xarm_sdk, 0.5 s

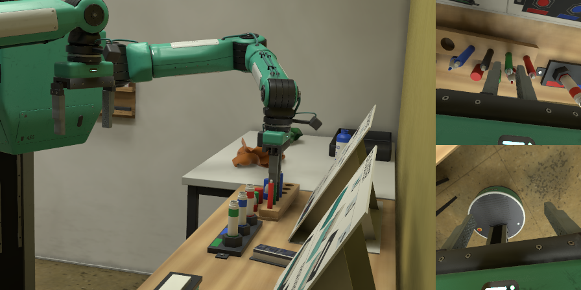R 458 -201 255, 0 0 -100, 0 -100 0, 110. L 609 277 92, 0 0 -100, 32 -95 0, 24. Base. Camera 1360 -1026 453, -57 80 -19, 81 58 4
right.set_servo_cartesian([458.4, -201.3, 255.3, 180.0, 0.1, 0.0])
right.set_gripper_position(850)
left.set_servo_cartesian([609.3, 276.8, 91.6, 180.0, 0.2, 18.9])
left.set_gripper_position(189)
base.move(0.0, 0.0, 0.0)

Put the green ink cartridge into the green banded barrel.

right.set_servo_cartesian([458.3, -201.2, 255.4, 180.0, 0.2, 0.0])
left.set_servo_cartesian([609.9, 276.9, 91.5, 180.1, 0.0, 18.9])
left.set_gripper_position(66)
